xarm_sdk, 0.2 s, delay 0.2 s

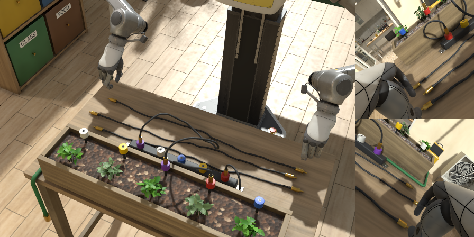R 515 -335 72, 3 -2 -100, 100 -3 3, 12, tips 16 31 122, 18 71 124, 7 47 80, -11 43 72. L 528 382 74, 4 2 -100, -100 2 -3, 12, tips 16 -31 122, 18 -71 124, 7 -47 80, -11 -43 71. Base. Camera 1452 369 1097, -62 -29 -72, -43 90 1
right.set_servo_cartesian([514.8, -335.0, 71.7, 178.1, 1.1, 88.3])
right.set_gripper_position(99)
right.move_thumb(16.4, 30.7, 122.4)
right.move_index(17.7, 70.9, 123.7)
right.move_middle(6.9, 47.2, 80.3)
right.move_ring(-10.8, 43.2, 71.5)
left.set_servo_cartesian([528.1, 382.4, 73.8, -178.0, 1.1, -90.9])
left.set_gripper_position(98)
left.move_thumb(16.4, -30.8, 122.1)
left.move_index(17.8, -70.8, 123.7)
left.move_middle(6.9, -47.1, 80.1)
left.move_ring(-10.8, -43.3, 71.4)
base.move(0.0, 0.0, 0.0)

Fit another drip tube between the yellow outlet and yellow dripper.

right.set_servo_cartesian([530.6, -329.1, 38.3, 178.3, 1.1, 88.8])
right.set_gripper_position(98)
right.move_thumb(16.4, 30.4, 122.6)
right.move_index(17.5, 70.9, 123.7)
right.move_middle(6.9, 47.3, 80.5)
right.move_ring(-10.7, 43.0, 71.3)
left.set_servo_cartesian([542.8, 376.1, 40.1, -178.0, 1.1, -90.9])
left.set_gripper_position(96)
left.move_thumb(16.4, -30.2, 122.5)
left.move_index(17.9, -70.2, 124.1)
left.move_middle(6.9, -47.3, 80.3)
left.move_ring(-10.8, -43.3, 71.3)
base.move(-0.1, 0.0, 0.0)
